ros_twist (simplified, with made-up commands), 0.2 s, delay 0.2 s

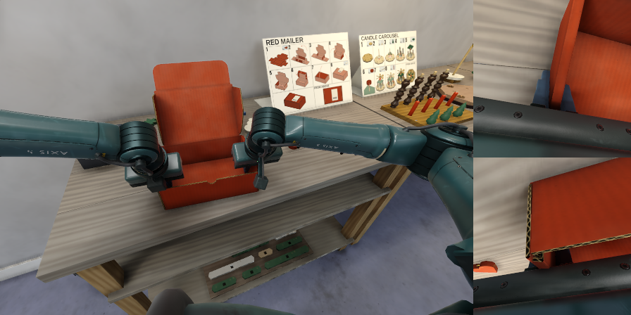R 500 -174 23, 45 -2 -89, 4 100 0, 10. L 504 56 20, 42 -2 -91, -2 -100 1, 9. Base. Camera 107 -23 408, 74 -21 -64, -28 -96 0

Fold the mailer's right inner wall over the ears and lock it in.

right_twist: {linear: {x: 0.000, y: 0.000, z: 0.000}, angular: {x: 0.00, y: 0.00, z: 0.00}}
right_gripper: {position: 0.009}
left_twist: {linear: {x: 0.000, y: 0.000, z: 0.000}, angular: {x: 0.00, y: 0.00, z: 0.00}}
left_gripper: {position: 0.009}
cmd_vel: {linear: {x: 0.000, y: 0.000}, angular: {z: 0.00}}
